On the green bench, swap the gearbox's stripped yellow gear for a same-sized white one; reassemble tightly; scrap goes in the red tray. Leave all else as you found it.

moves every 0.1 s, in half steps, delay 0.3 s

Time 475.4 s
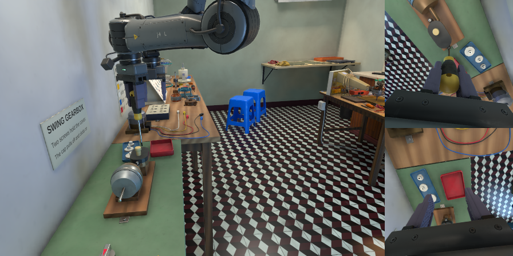C520 R460553476499600500599501511062e501476537 L454546430501600501430500571031e520493376

L500500500500602500500e497500505
L500502500500596500500
L500504500500560500500e495502493
L498508499500520500500
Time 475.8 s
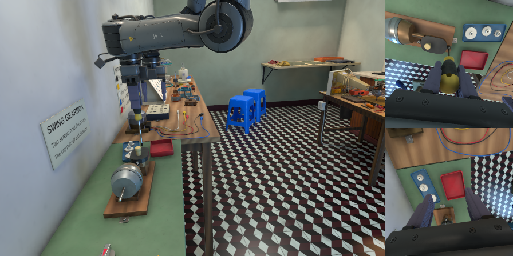C520 R460553476499600500599501511062e501476537 L454546430501600500501500600031e518492381

L501510498
L500510500500492500500
L502506501500456500500
L502506501502416501500
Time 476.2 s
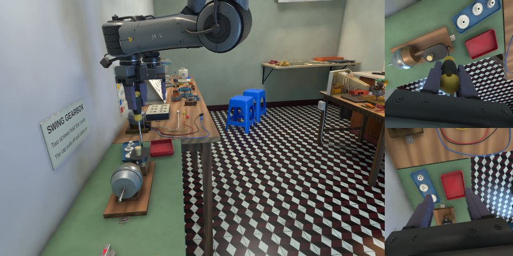C520 R460553476499600500599501511062e501476537 L454548430501600500546500589031e517492380

L503506499502398501500
L502506501500396500500
L502506501500396500500
L500506500500396500500
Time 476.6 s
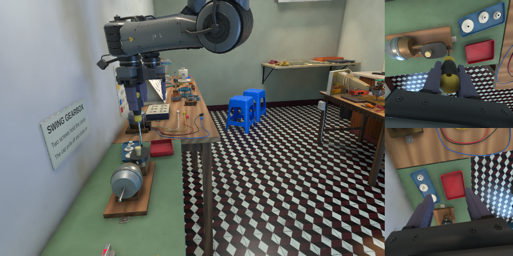C520 R460553476499600500599501511062e501476537 L453548430501600500515500599031e518493377

L500506500502394501500
L500506500500394500500
L502508501499394502500
L501508498499394502500
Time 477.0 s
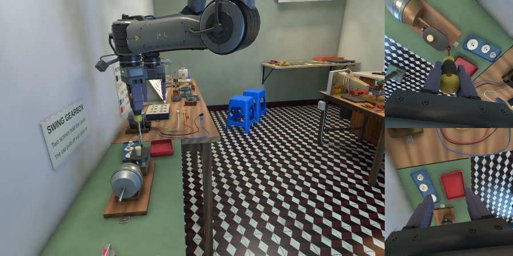C520 R460553476499600500599501511062e501476537 L453548430501600501442500581031e519493373

L501506498502396501500
L501506498502394501500
L501506498500394500500
L500508500500394500500
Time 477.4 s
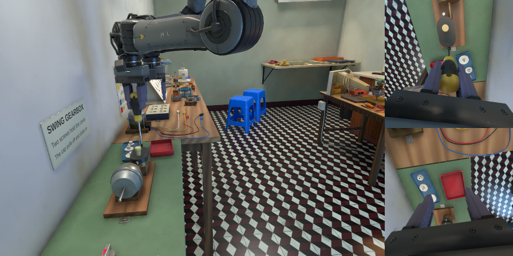C520 R460553476499600500599501511062e501476537 L453548430500600501401500515031e519493369

L501508498500396500500
L501508498500396500500
L503508499500394500500
L503508499500394500500
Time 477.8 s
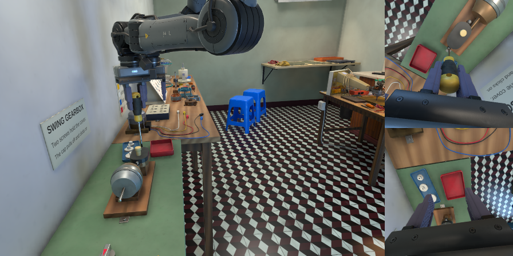C520 R460553476499600500599501511062e501476537 L453548430500600501420500441031e518494366

L503508499500396500500
L503508499500394500500
L503508499500394500500
L503508499500394500500
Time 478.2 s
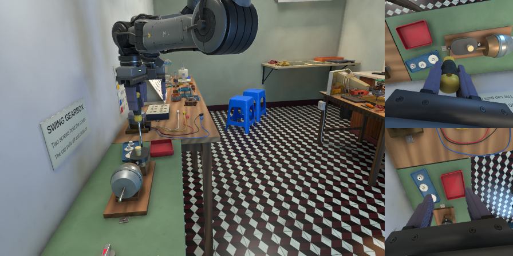C520 R460553476499600500599501511062e501476537 L453548430499600500485500401031e515493365

L503508499500396500500
L503508499502396501500
L503508499500394500500
L503508499500394500500
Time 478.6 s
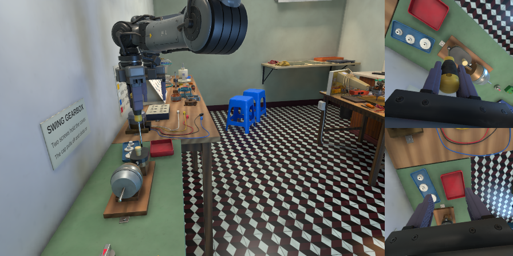C520 R460553476499600500599501511062e501476537 L453548430500600499560499420031e510493365

L503508499500394500500
L503508499500394500500e494500510
L503508499500394500500e507502504
L503508499502396501500e511502504
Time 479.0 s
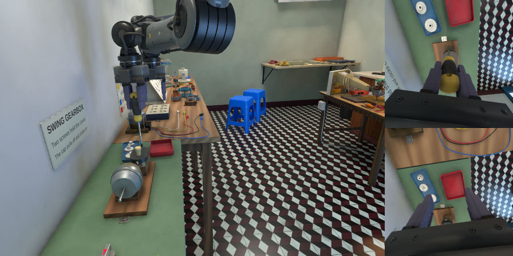C520 R460553476499600500599501511062e501476537 L453548430500600499599499485031e505492367

L503508499502394501500e510502506
L502506501500402500500e510500506
L502506501500438500500
hold
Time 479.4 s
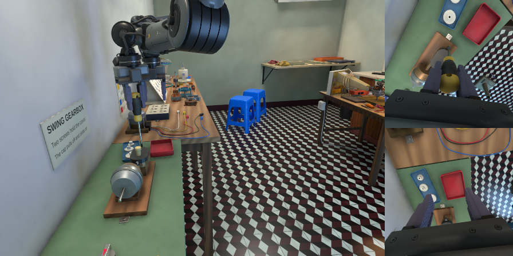C520 R460553476499600500599501511062e501476537 L453548430501600499580499560031e503492368

hold
hold
L503494499
L503482499
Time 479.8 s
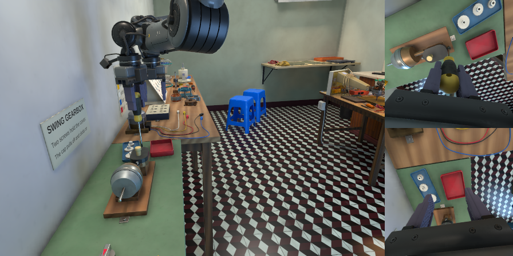C520 R460553476499600500599501511062e501476537 L453548430501600500545500589031e503492368

L500478500500498500500
L502482497
L515484486
R501502498500500500476e492496502 L529484466
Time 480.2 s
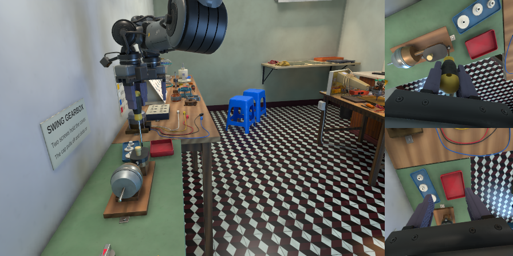C520 R461553476499600500599501511062e501476537 L454546430501600500545500589031e502492366

R499504486e480496498 L540486442e514498425
R496506470e469498489 L546486425e535496412
R496510447e456504472 L543484414e540490407
R494514427498502499500e442510457 L533482408e534482409
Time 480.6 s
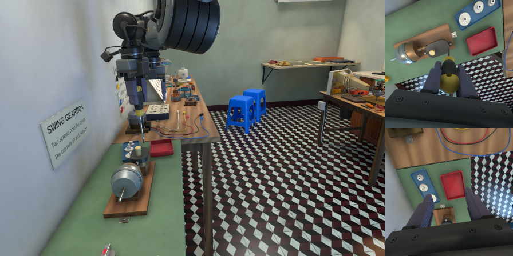C520 R460553476499600500599501511062e500475537 L457542426501600500544500590031e499491359

R491516416e432508446 L524486403e537480417
R490518413e426502441 L518492402e557480429
R492518414500502500500e424496435 L513496401e578482446
R492518414e438500427 L512498400e589482462
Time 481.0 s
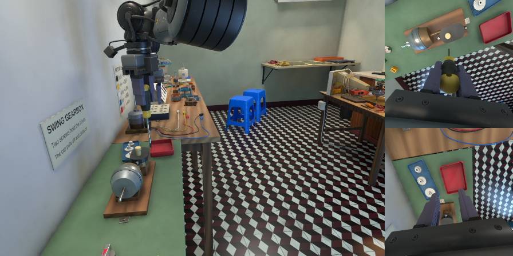C520 R460554468499600500599501511038e491476532 L465539411501600500544500590031e507489339

R491516412e461510420 L511500398e596484477
R494516411500502500500e477516417 L510500399e604486500
R493518413 L511500402e596488514
R492518414 L510500411e578492525
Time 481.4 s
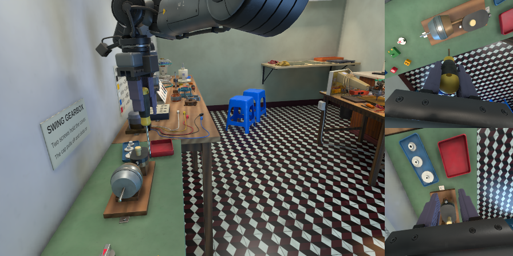C520 R457559446499600500600501509038e476476517 L469537386501600500544499590031e523485326

R491516416 L505502431e557496529
R491514423500502500500 L505502456
R494510443 L502500480
R496508463 L499500495
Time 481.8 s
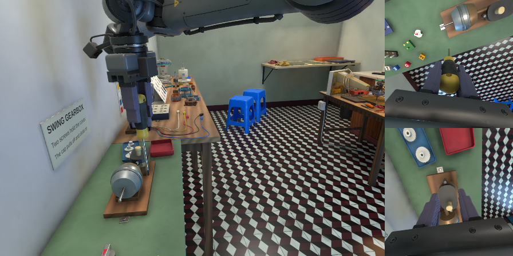C520 R456563427500600500600500508038e471479498 L472537365501600500544499590031e544482329

R498504483
hold
hold
hold
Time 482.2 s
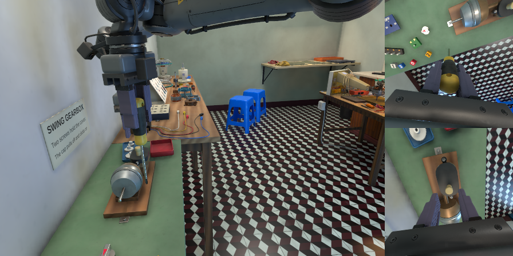C520 R455566413500600500600500507038e470479485 L473537358501600500544500590031e548482332

R500510500
R500520500
R502534501
R500546500
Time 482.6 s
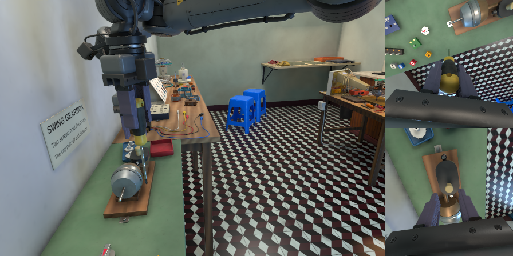C520 R454566413500600500600500507038e470479485 L472537359501600500544500590031e548482332

R500544500
R500536500
R500524500
R500514500
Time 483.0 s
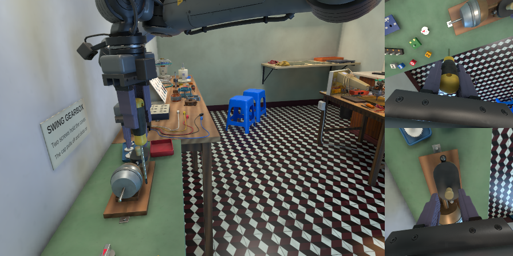C520 R455574413500600500600500507038e471480484 L472537359501600500544500590031e548482332

hold
hold
R500500500500500500462
R500500500
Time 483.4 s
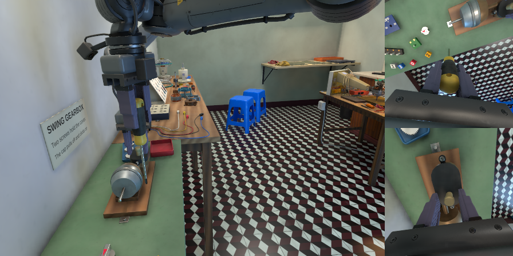C520 R455579413500600500600500507038e472480482 L472537359501600500544500590031e548482332

hold
hold
hold
hold
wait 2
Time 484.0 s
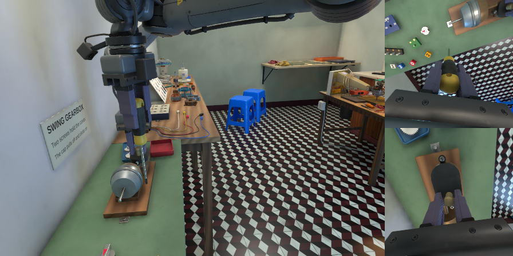C520 R455579413500600500600500507018e472480482 L472537359501600500544500590031e548482332

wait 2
R500496500
R500490500
R500476500
R502460501
R516460509
R537470517
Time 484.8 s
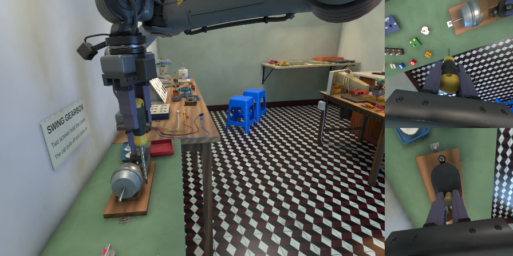C520 R455579413499600500600501507016e472480482 L472537358501600500544500590031e548482332

R557492526
R567520532
R564552530
R553574524
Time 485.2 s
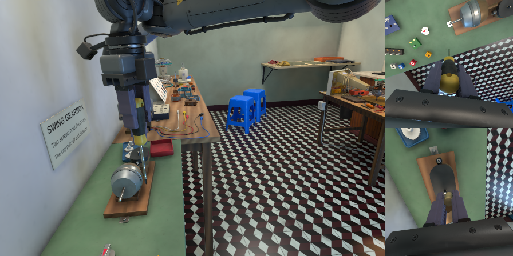C520 R458571415500600500600500507016e473481487 L472537359501600500544500590031e548482332

R540586519
R530588515
R518574508e506504478
R508558502
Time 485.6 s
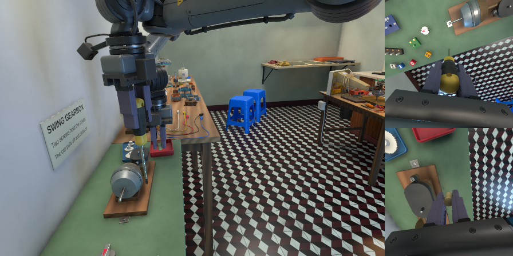C520 R472580421500600500600500507016e479484493 L472537359501600500544500590031e548482332

R502536501
R502518501
hold
R500502500
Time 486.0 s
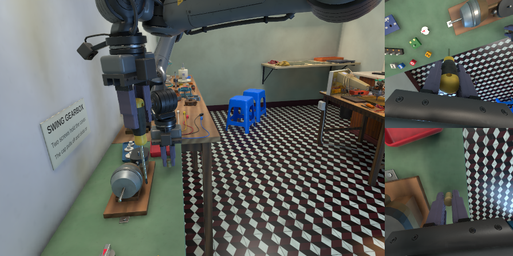C520 R476597423500600500600500507016e481485489 L472537359501600500544500590031e548482332

hold
hold
R500502500500500500521
hold
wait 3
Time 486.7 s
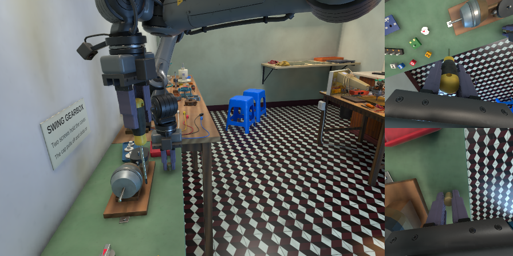C520 R476599423500600500600500507016e481486488 L472537359501600500544500590031e548482332

hold
R500492500
R500480500
R500460500
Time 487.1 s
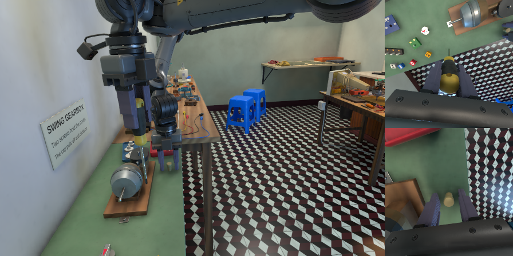C520 R476600423500600500600500507037e481486488 L472537359501600500544500590031e548482332

R500438500
R498420499
R494414499
R478420494500500500532e490494513
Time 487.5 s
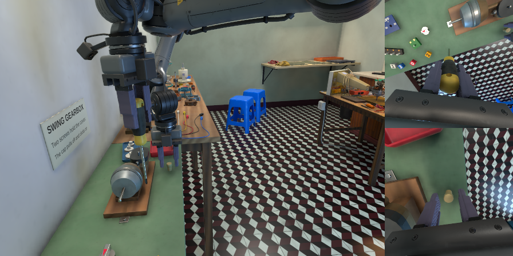C520 R477595423500600500600500507037e481485491 L472537359501600500544500590031e548482332

R455434486e480490491
R432454477
R418478471
R426492473
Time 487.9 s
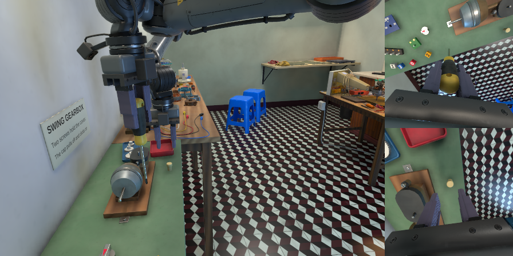C520 R475577423499600499600501507037e480484497 L473537359501600500544500590031e548482332

R445498480
R469500489500502500500 L502500501
R489500496
hold
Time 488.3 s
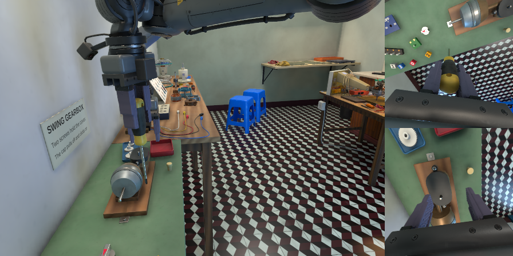C520 R459571417500600500600500507069e473481489 L472537359501600500544500590031e548482332

hold
R500510500
R500520500
R500534500
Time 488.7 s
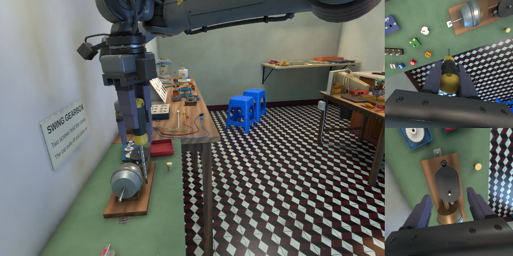C520 R455571415500600500600500506069e472480487 L472537359501600500544500590031e548482332

R500544500500498500500
R500544500
R498538499
R498524499
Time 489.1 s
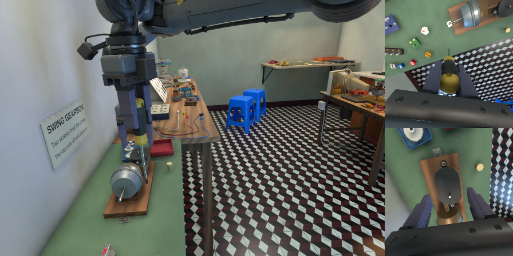C520 R454575415500600500600500507069e472480486 L472537359501600500544500590031e548482332

R500512500
hold
hold
R500500500500500500460
